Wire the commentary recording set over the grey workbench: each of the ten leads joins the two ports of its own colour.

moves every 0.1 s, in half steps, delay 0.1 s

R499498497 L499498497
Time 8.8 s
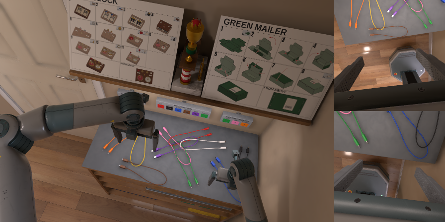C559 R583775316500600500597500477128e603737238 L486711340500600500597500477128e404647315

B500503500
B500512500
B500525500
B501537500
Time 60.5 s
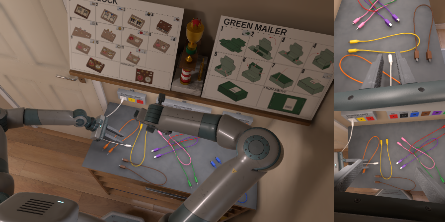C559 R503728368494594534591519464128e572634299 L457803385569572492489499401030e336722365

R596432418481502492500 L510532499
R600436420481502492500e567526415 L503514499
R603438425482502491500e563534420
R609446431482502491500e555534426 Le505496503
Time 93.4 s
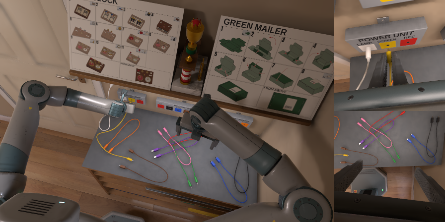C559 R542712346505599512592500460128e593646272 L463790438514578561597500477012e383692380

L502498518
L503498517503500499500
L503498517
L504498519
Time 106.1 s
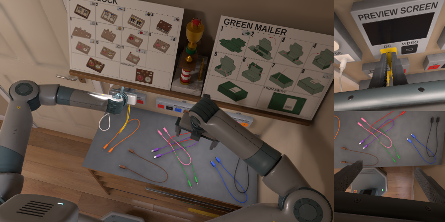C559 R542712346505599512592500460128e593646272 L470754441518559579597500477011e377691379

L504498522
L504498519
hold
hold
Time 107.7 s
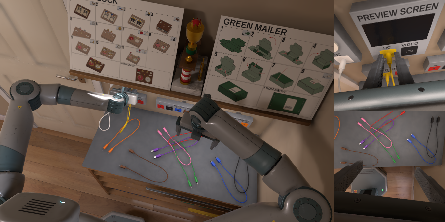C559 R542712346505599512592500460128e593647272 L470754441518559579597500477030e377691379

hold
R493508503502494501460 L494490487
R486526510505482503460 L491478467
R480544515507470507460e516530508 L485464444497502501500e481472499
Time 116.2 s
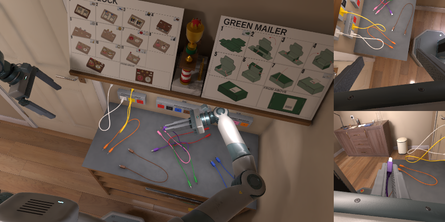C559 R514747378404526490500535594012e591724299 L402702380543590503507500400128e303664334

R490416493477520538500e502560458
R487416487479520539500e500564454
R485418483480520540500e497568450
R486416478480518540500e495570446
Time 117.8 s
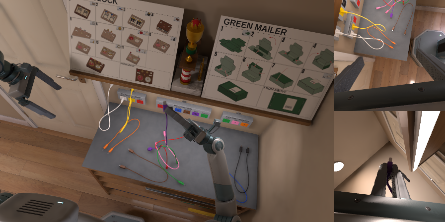C559 R513683369427443538482570570012e577768273 L402702380543590503507500400128e303664335

R514394493479514527500e514484512
R515394496479514524500e539452510
R512398496478514522500e568418502
R507406497477514520500e587382496
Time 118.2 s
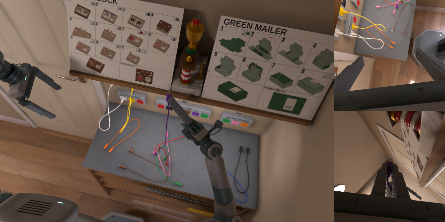C559 R515667368438439550477574563012e583761274 L402702380543590503507500400128e303664335

R501418498477512520500e596354490
R494438498481510518500e580360491
R491464503483510515500e558384496
R489484505487508508500
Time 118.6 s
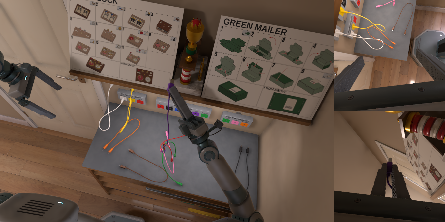C559 R515654368449439561472579555012e597737273 L402702380543590503507500400128e303664335

R491492506491506506500
R496494502
hold
hold
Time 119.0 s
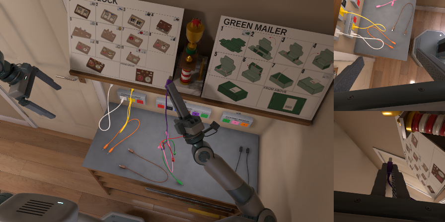C559 R513653370454441566471581552012e600731273 L402702380543590503507500400128e303664335

hold
hold
hold
R498498496
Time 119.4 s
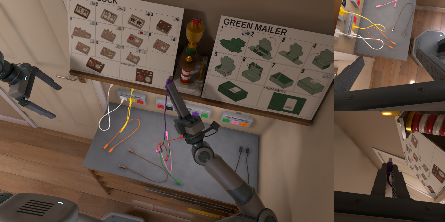C559 R513653370454441566471581552012e600731273 L402702380543590503507500400128e303664335

hold
hold
hold
hold
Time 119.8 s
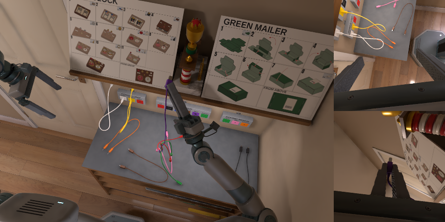C559 R513653369454441566471581552012e600731273 L402702380543590503507500400128e303664335

hold
hold
hold
hold
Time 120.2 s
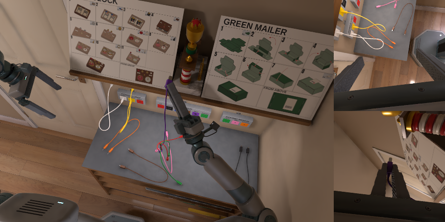C559 R513653369454441566471581552012e600731273 L402702380543590503507500400128e303664335

hold
hold
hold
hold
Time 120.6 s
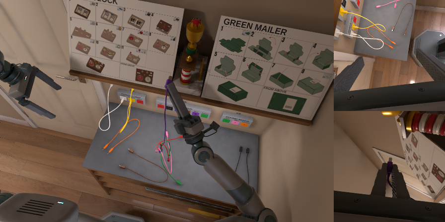C559 R513653369454441566471581552012e600731273 L402702380543590503507500400128e303664335

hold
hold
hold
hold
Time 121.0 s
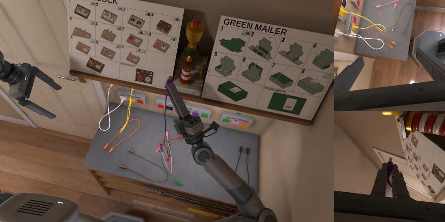C559 R513653369454441566471581552012e600731273 L402702380543590503507500400128e303664335

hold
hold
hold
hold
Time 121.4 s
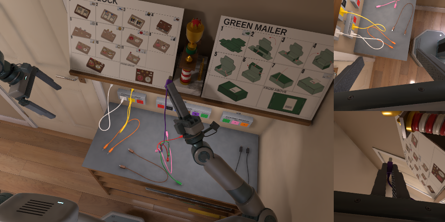C559 R513653369454441566471581552012e600731273 L402702380543590503507500400128e303664335

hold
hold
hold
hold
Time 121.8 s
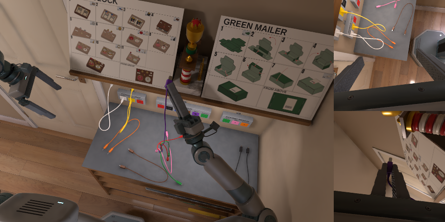C559 R513653369454441566471581552012e600731273 L402702380543590503507500400128e303664335

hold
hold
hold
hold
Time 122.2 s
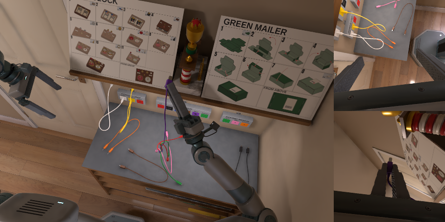C559 R513653369454441566471581552012e600731273 L402702380543590503507500400128e303664335

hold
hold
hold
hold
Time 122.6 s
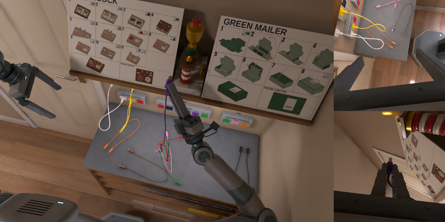C559 R513653369454441566471581552012e600731273 L402702380543590503507500400128e303664335

R492478468e516458487
R488468449e528436473
R493496474e515476481
R503534514e489536502
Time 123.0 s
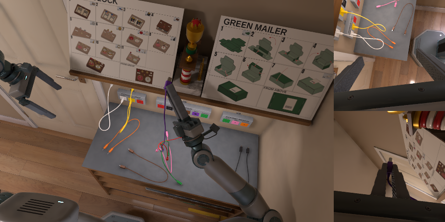C559 R512650364454441566471581552012e603724270 L402702380543590503507500400128e303664335

R502516511e494526506
R498476482e508476496
R499486487e504482498
R504522512498500499500e489530505
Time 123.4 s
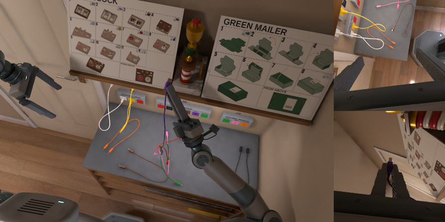C559 R512651365454441566471581552012e603724270 L402702381543590503507500400128e303664335

R501512506e493520507
R496472481e508470498
R498470489
R504502519
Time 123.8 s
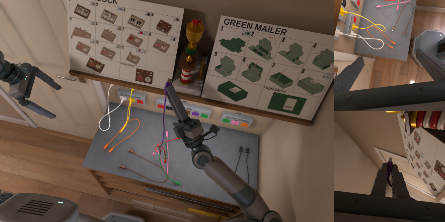C559 R512650365454441566471581551012e603723270 L402702380543590503507500400128e303664335

R508522534
hold
hold
hold
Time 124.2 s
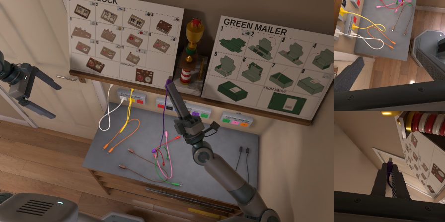C559 R513653370453441566471581551012e601728272 L402702381543590503507500400128e303664335

hold
hold
hold
hold
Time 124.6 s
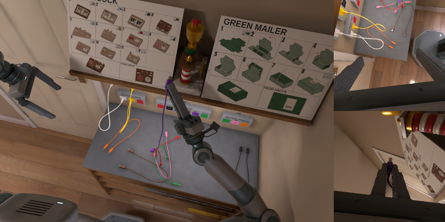C559 R513653369453441566471581551012e601728272 L402702380543590503507500400128e303664335

hold
hold
hold
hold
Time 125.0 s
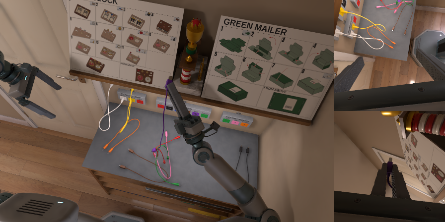C559 R513653369453441566471581551012e601728272 L402702380543590503507500400128e303664335

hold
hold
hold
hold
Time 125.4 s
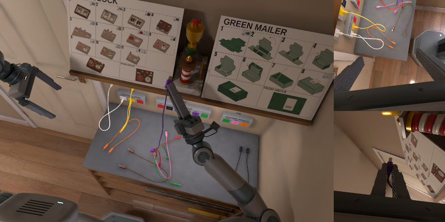C559 R513653369453441566471581551012e601728272 L402702380543590503507500400128e303664335

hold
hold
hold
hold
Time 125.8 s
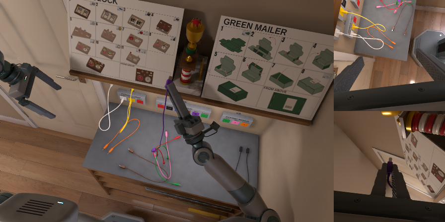C559 R513653369453441566471581551012e601728272 L402702380543590503507500400128e303664335

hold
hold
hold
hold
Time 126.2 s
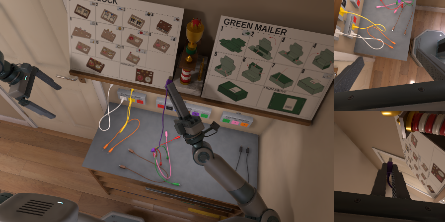C559 R513653369453441566471581551012e601728272 L402702380543590503507500400128e303664335

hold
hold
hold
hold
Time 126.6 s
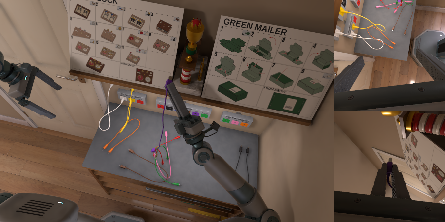C559 R513653369453441566471581551012e601728272 L402702380543590503507500400128e303664335

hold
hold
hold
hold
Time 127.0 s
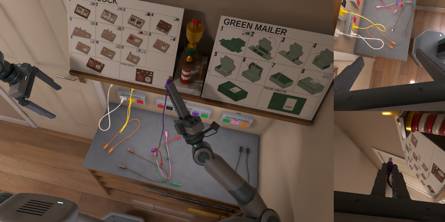C559 R513653369453441566471581551012e601728272 L402702380543590503507500400128e303664335

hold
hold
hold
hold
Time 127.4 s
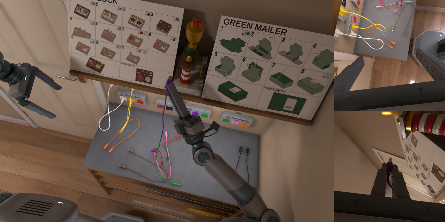C559 R513653369453441566471581551012e601728272 L402702380543590503507500400128e303664335

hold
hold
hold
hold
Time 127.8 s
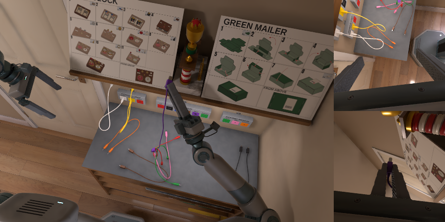C559 R513653369453441566471581551012e601728272 L402702380543590503507500400128e303664335

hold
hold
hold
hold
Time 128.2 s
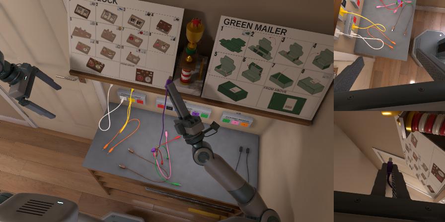C559 R513653369453441566471581551012e601728272 L402702380543590503507500400128e303664335

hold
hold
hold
R522478478
R535468466
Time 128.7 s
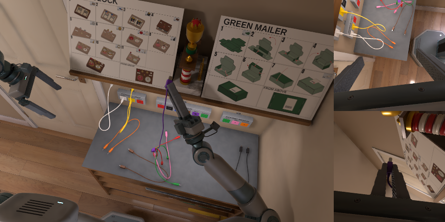C559 R514652369453441566471581551012e601728271 L402702380543590503507500400128e303664335

R517496482
R486534507
R491516506
R514476490
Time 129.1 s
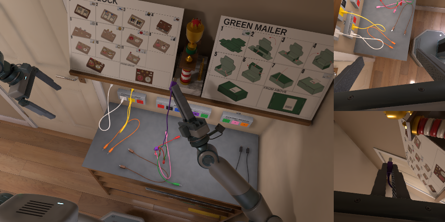C559 R515654367453441566471581551012e601730270 L402702380543590503507500400128e303664334

R508484491
R482520505
R490510501
R514472486
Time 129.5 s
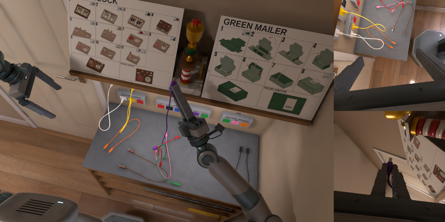C559 R515654367453441566471581551012e601729270 L402702380543590503507500400128e303664334

R509470494
R481500511
R468520519
R477516516
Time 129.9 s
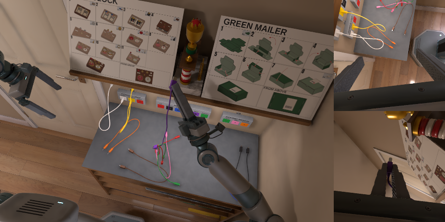C559 R515651368453441566471581551012e602727271 L402702380543590503507500400128e303664335

hold
hold
hold
hold
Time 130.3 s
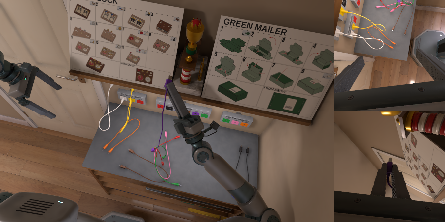C559 R513653370453441566471581551012e601727272 L402702380543590503507500400128e303664335

hold
hold
hold
hold
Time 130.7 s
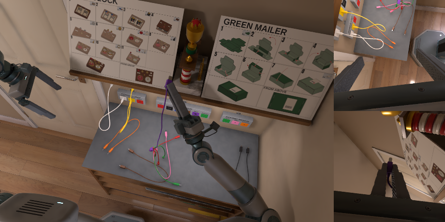C559 R513653370453441566471581551012e601727272 L402702380543590503507500400128e303664335

hold
hold
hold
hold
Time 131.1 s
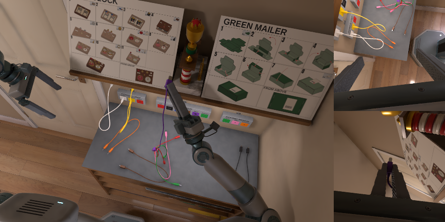C559 R513653369453441566471581551012e601727272 L402702380543590503507500400128e303664335

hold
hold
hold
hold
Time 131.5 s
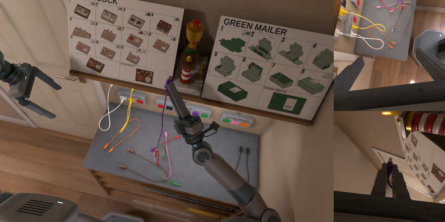C559 R513653369453441566471581551012e601727272 L402702380543590503507500400128e303664335

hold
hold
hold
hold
